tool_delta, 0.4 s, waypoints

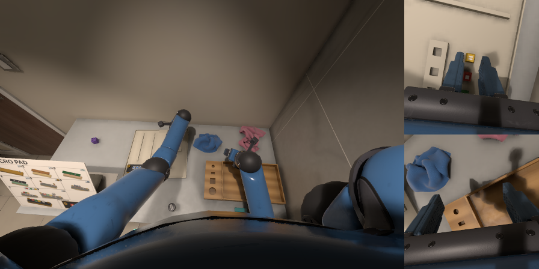R 163 678 311, 2 87 50, 92 18 -34, 94. L -204 788 483, -50 86 -1, -2 0 100, 26. Base. Camera 840, 0 84 54, 100 0 0

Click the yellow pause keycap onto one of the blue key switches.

R500500500500499500500 L504500513500500500500 B500500500
